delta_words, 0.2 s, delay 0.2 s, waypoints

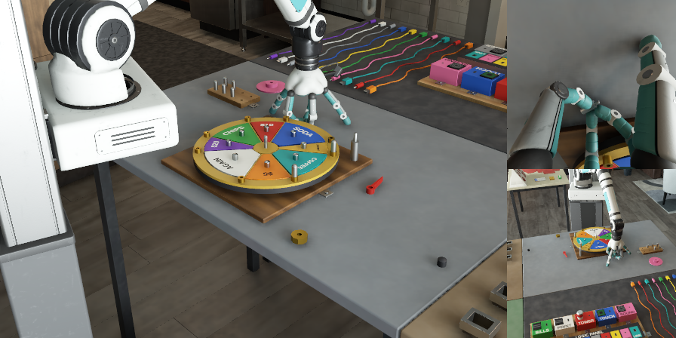R 116 720 1494, -1 100 -2, -37 -2 -93, 10, tips 0 -13 133, 101 -33 139, 7 10 133, -7 11 133, -100 -33 139. Base. Camera 725, -1 50 87, 100 2 0

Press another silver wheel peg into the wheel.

R left 1 up 20 near 1 ccw 1 close 10t500503498i495502503m498495496r501497498l505502503 B500500500
